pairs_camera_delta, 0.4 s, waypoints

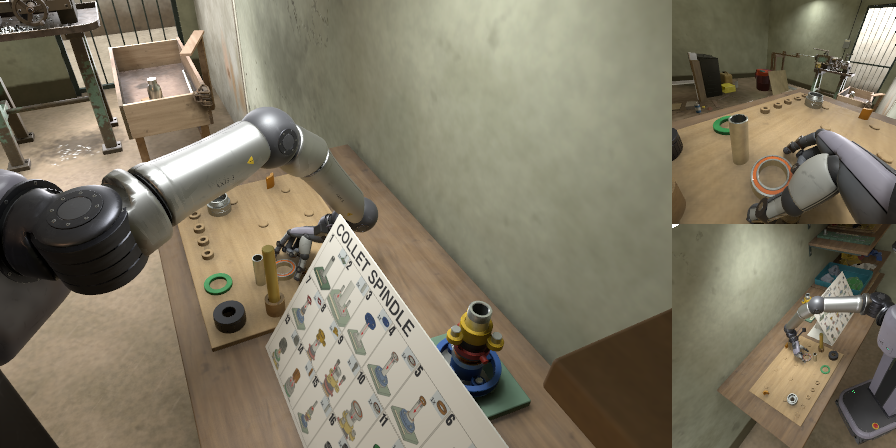R -106 86 1017, -48 87 15, -65 -47 60, 49, tips 13 -3 105, 13 81 106, 5 36 62, -8 34 55. Base. Camera 730, -1 -78 -62

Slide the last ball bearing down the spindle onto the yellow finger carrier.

position x=+0 y=+3 z=+2 rotation rx=+0.3 ry=+0.2 rz=+0.6 grip=-6 thumb thumb_x=+0 thumb_y=+4 thumb_z=+0 index index_x=+0 index_y=-4 index_z=+0 middle middle_x=+0 middle_y=+1 middle_z=-1 ring ring_x=+0 ring_y=+0 ring_z=+0 | base forward=+0 left=+0 turn_left=+0.0
